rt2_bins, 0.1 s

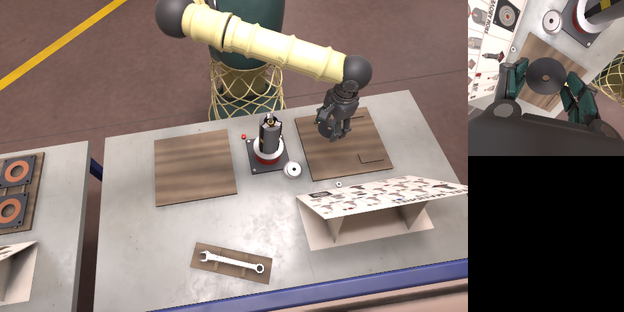R 747 168 214, 1 0 -100, -96 -27 -1, 70. Base. Camera 1200 -154 993, -46 1 -89, 13 99 -6

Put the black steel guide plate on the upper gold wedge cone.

0 125 113 138 128 128 128 108 128 128 128
